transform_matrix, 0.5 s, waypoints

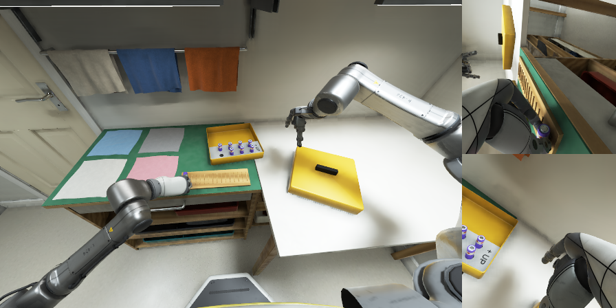R 612 -284 177, 0 0 -100, 100 0 0, 74, tips 9 -10 133, 17 112 134, 7 47 80, -11 44 71. L 511 168 24, 73 3 -68, -1 100 3, 4, tips 16 -37 134, 17 -66 135, 7 -49 68, -11 -46 61. Base. Head -4 45. Camera 135 -6 563, 70 -4 -71, -6 -100 0
right matrix: -0.001 1.000 -0.002 0.612 1.000 0.001 0.001 -0.284 0.001 -0.002 -1.000 0.177; gripper: 0.074; thumb: 0.009 -0.010 0.133; index: 0.017 0.112 0.134; middle: 0.007 0.047 0.080; ring: -0.011 0.044 0.071
left matrix: -0.679 -0.010 0.734 0.511 0.018 0.999 0.030 0.168 -0.734 0.034 -0.679 0.024; gripper: 0.004; thumb: 0.016 -0.037 0.134; index: 0.017 -0.066 0.135; middle: 0.007 -0.049 0.068; ring: -0.011 -0.046 0.061
base: 0.000 0.000 0.000
head: -0.064 0.790

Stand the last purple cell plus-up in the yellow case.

right matrix: 0.000 1.000 -0.002 0.613 1.000 0.000 0.000 -0.284 0.000 -0.002 -1.000 0.176; middle: 0.006 0.047 0.081; ring: -0.011 0.043 0.072
left matrix: -0.719 -0.131 0.683 0.517 -0.148 0.988 0.034 0.162 -0.680 -0.076 -0.730 0.062; gripper: 0.000; thumb: 0.017 -0.051 0.129; index: 0.019 -0.051 0.130; ring: -0.011 -0.046 0.060
